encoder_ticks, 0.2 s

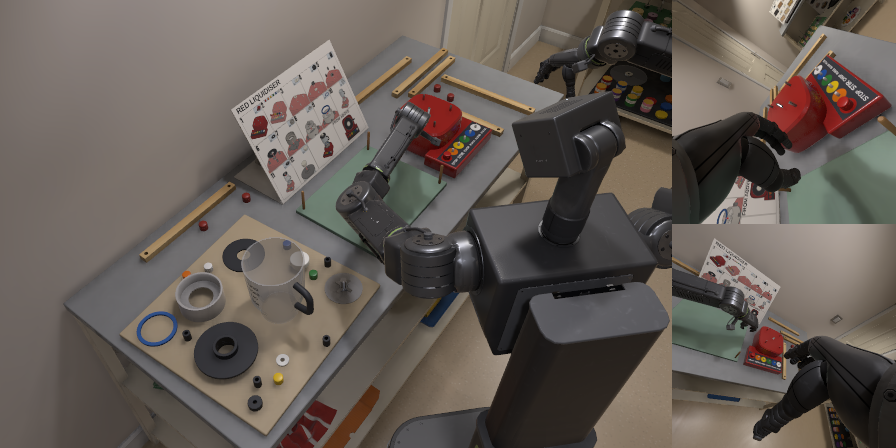R joints 145 52 -109 114 106 -72 41, 449 -155 1286, 0 0 -100, 94 35 0, 81, tips 13 -10 103, 18 89 104, 3 90 105, -11 90 102, -24 88 86. L joints 62 17 -55 69 35 -59 8, 702 79 977, 23 15 -96, -85 52 -12, 26, tips 12 -20 104, 20 -59 105, 5 -59 105, -8 -34 55, -18 -33 50. Torso joints 763. Base. Camera -547 452 2051, 67 -8 -74, -14 -99 -1
3700,2637,809,3343,3259,1229,2519,81,13,-10,103,18,89,104,3,90,105,-11,90,102,-24,88,86,2756,2244,1418,2828,2446,1372,2136,26,12,-20,104,20,-59,105,5,-59,105,-8,-34,55,-18,-33,50,763,0,0,2048

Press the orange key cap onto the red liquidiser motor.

3700,2637,809,3343,3258,1229,2519,81,13,-10,103,18,89,104,3,90,105,-11,90,102,-24,88,86,2763,2333,1443,2889,2461,1312,2172,26,12,-21,104,20,-59,105,5,-59,105,-8,-34,54,-18,-33,49,763,0,0,2048
